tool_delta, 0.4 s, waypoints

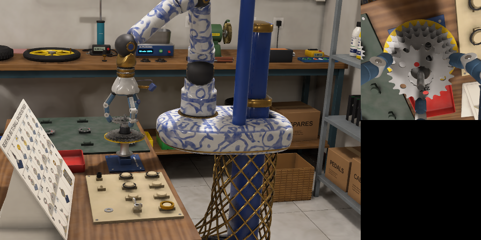R -166 534 1793, 0 100 0, -52 0 -85, 84, tips 0 -50 147, 43 25 147, -44 25 147. Base. Camera 689, 1 28 96, 100 -4 0

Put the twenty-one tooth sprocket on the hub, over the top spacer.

R500500511501500500485t500502500i497498500m501499500 B500500500
